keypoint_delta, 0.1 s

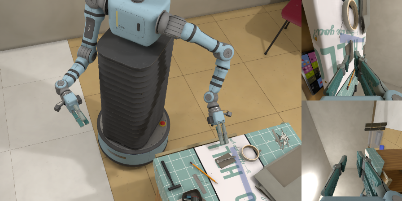R -228 1401 991, 54 -2 -84, 5 100 2, 28. L 461 1552 998, 27 46 -85, 14 -89 -43, 13. Camera 1603, 5 78 62, 100 -6 0

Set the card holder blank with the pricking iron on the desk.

R500500500500500500500500500 L499500500501499499501499499
